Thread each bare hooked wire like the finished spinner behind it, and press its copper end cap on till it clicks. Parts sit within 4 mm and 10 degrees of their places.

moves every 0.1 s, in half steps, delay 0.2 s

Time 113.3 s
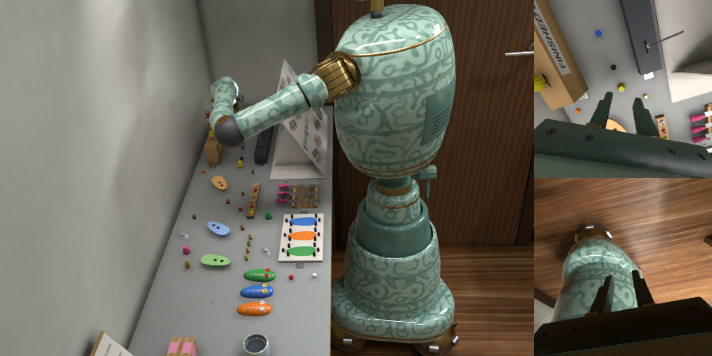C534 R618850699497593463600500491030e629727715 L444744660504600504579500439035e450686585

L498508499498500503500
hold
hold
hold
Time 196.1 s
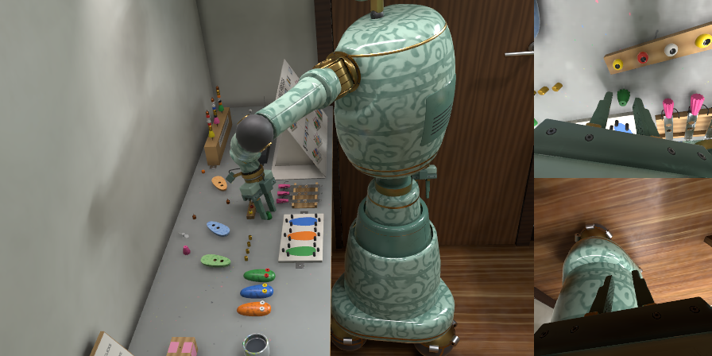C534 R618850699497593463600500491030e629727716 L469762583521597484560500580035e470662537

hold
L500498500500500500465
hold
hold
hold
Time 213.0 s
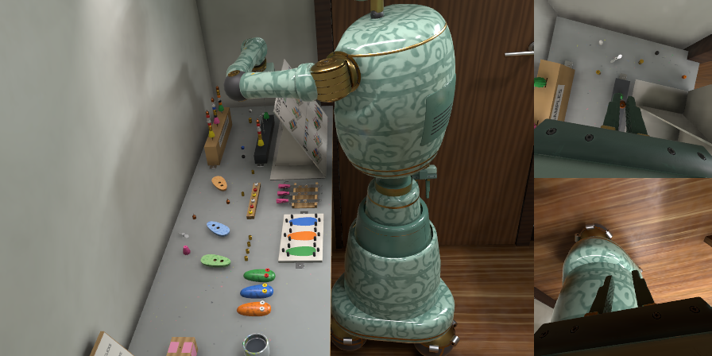C534 R618850699497593463600500491030e629727715 L470725726504593537599500488011e456674633

L500506500
L500506500
hold
hold
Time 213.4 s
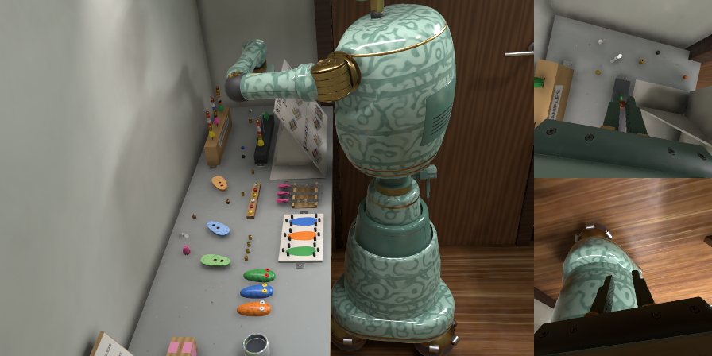C534 R618850699497593463600500491030e629727715 L470726726505592538599500488011e456675633

L499496497
L499488497
L500482500
L503482499
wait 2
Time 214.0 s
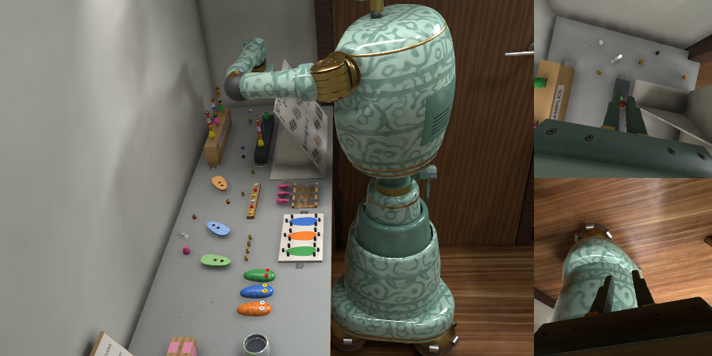C534 R618850699497593463600500491030e629727715 L470724726504593537599500488011e456674633

L498498499
hold
hold
hold
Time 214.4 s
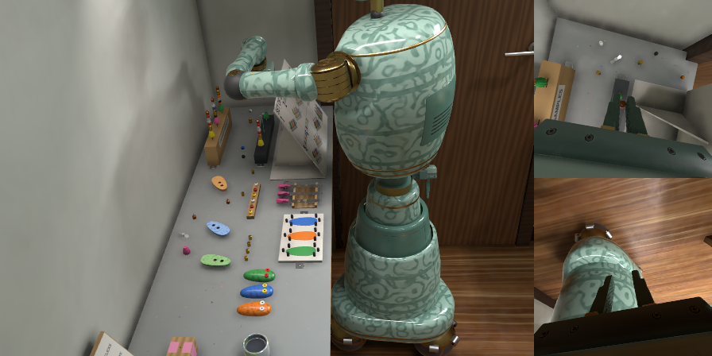C534 R618850699497593463600500491030e629727715 L470723726505593537599500488011e456674633

L501504498
L501510498
L501512498
L502512501
L502512501
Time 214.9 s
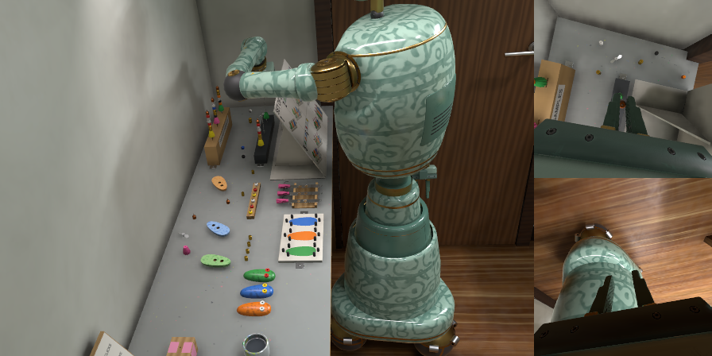C534 R618850699497593463600500491030e629727715 L470724726504593537599500488011e456674633

L500512500
L501508498
hold
hold
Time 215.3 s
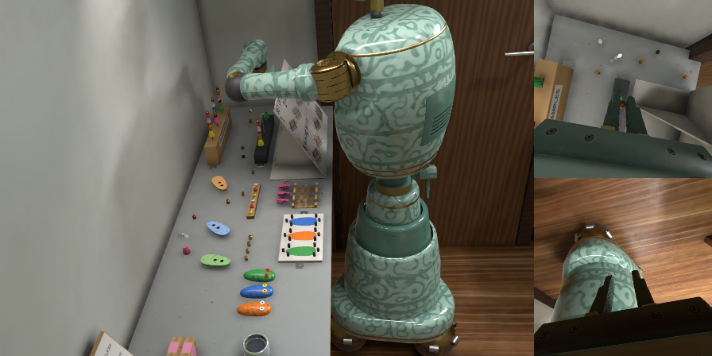C534 R618850699497593463600500491030e629727715 L470726726505593537599500488011e456676633

hold
L498520499
L500542500
L503560499
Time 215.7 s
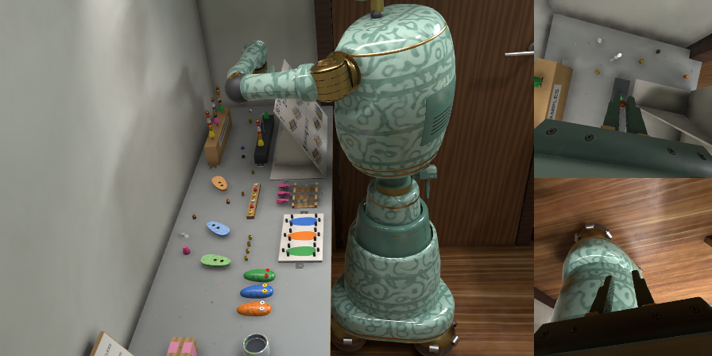C534 R618850699497593463600500491030e629727715 L470727726505593537599500488011e456676633

L503562499
L501554498
L501540498500500500512
L501522498
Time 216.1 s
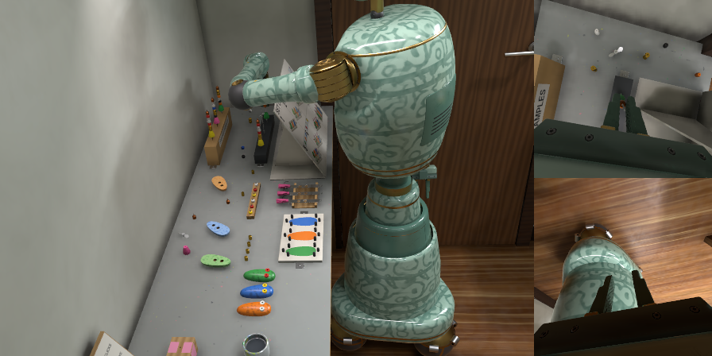C534 R618850699497593463600500491030e629727715 L470740726505593537599500488011e458682633

L500508500
hold
hold
hold
L501476498
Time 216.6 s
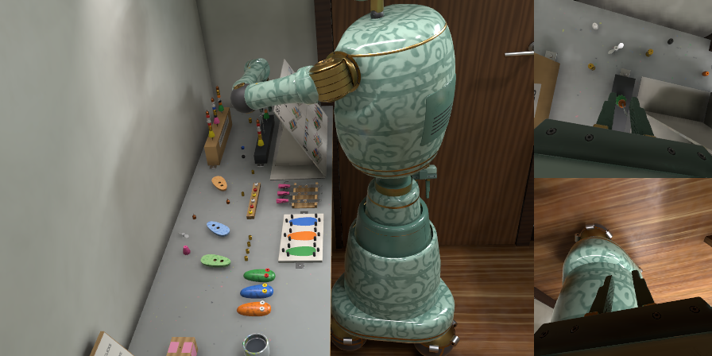C534 R618850699497593463600500491030e629727715 L470744726505593537599500489023e459685634

L501450498
L497426498e484454500
L493416496
L478414482
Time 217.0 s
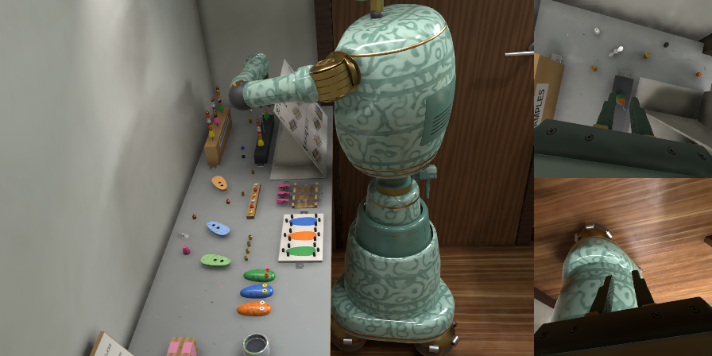C534 R618850699497593463600500491030e629727715 L470737725505593537599500489023e458683633

L464422470
L453434461
L448446458
L457462466
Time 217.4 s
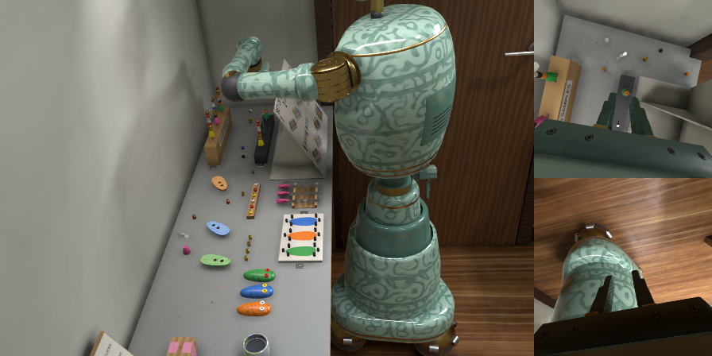C534 R618850699497593463600500491030e629727715 L465720721504593538599500489023e454673630

L470472476
L486486487
hold
hold
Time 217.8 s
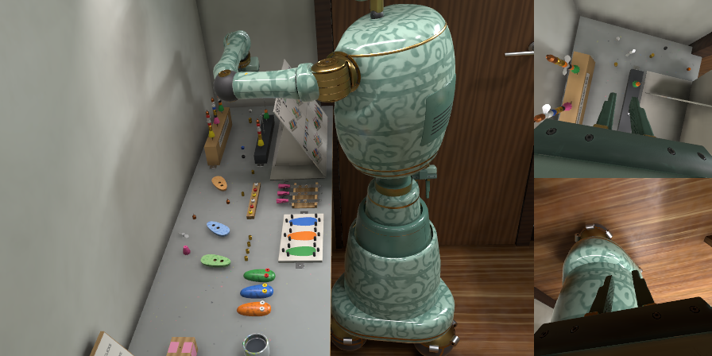C534 R618850699497593463600500491030e629727715 L457713715505593537599500488023e450668623

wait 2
B502500497
B506500489
B512499477
B519498466
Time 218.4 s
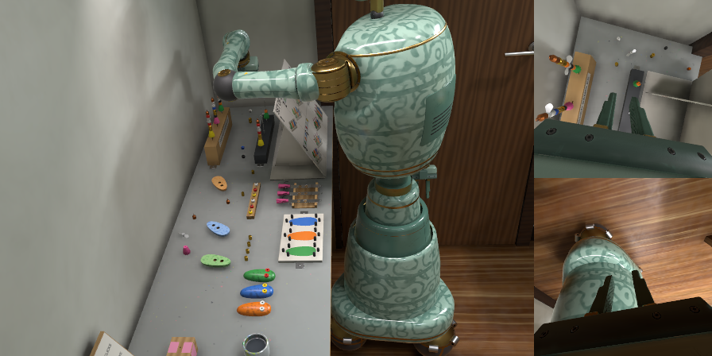C534 R618850699496593463599500490030e629727716 L457713716505593537599500488023e449668623

B524497459
B526497454
B526497453
B524498455
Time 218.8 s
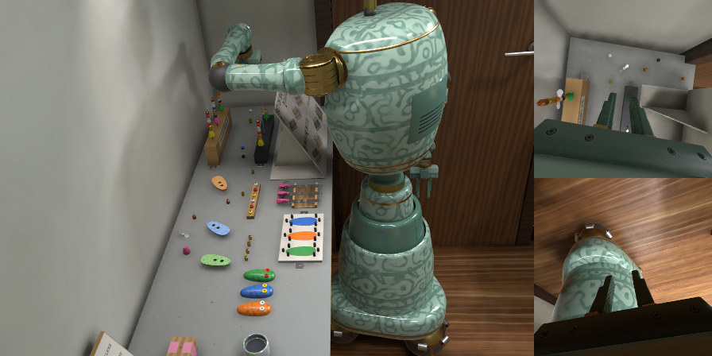C534 R619850701493593464598500482030e632727716 L460713731508593537598500479023e444668639

B521498462
B516498471
B510499482
hold
